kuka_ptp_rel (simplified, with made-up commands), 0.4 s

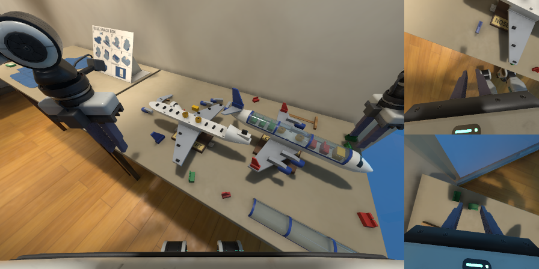R joints 103 60 -122 51 -82 80 97, 490 -626 57, -5 -16 -99, -95 31 0, 53. L joints 127 57 -117 120 110 -85 -123, 378 245 159, 0 0 -100, -2 -100 0, 25. Torso joints 269. Base. Head 0 49. Camera 148 0 476, 66 0 -75, 0 -100 0

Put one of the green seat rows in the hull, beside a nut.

R: PTP_REL {A1 -1.23, A2 0.25, A3 -0.09, A4 0.59, A5 0.11, A6 -0.86, A7 0.55}
L: PTP_REL {A1 -0.02, A2 -0.05, A3 0.00, A4 -0.04, A5 0.01, A6 0.00, A7 0.00}
